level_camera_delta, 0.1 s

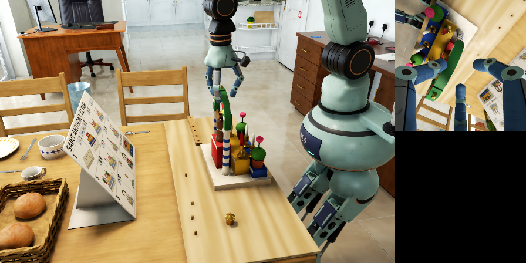R 67 347 888, 4 100 1, -98 4 -20, 46, tips 0 -32 147, 27 15 147, -26 16 146. Base. Camera 663, -1 47 88, 100 2 0

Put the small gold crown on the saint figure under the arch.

R503530457499498501499t500500500i500500500m500500500
